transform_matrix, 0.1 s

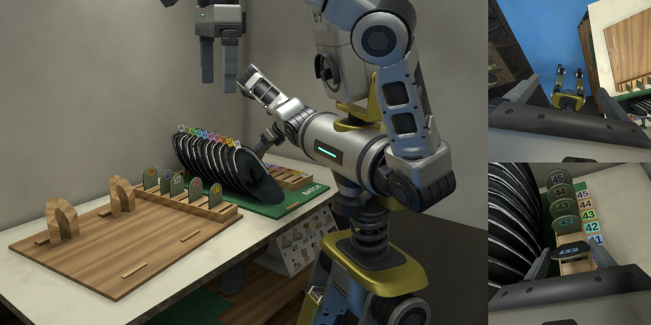R -49 -739 137, 33 -58 -75, -87 -50 0, 72. L 395 84 532, 0 0 -100, 0 -100 0, 110. Base. Camera 618 788 628, -34 -89 -31, -93 36 1
right matrix: 0.372 -0.868 0.330 -0.049 -0.647 -0.497 -0.578 -0.739 0.666 0.002 -0.746 0.137; gripper: 0.072
left matrix: 1.000 0.001 0.000 0.395 0.001 -1.000 -0.001 0.084 0.000 0.001 -1.000 0.532; gripper: 0.110
base: 0.000 0.000 0.000

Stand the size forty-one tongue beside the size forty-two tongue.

right matrix: 0.366 -0.868 0.337 -0.049 -0.642 -0.497 -0.584 -0.739 0.674 -0.002 -0.739 0.135; gripper: 0.062
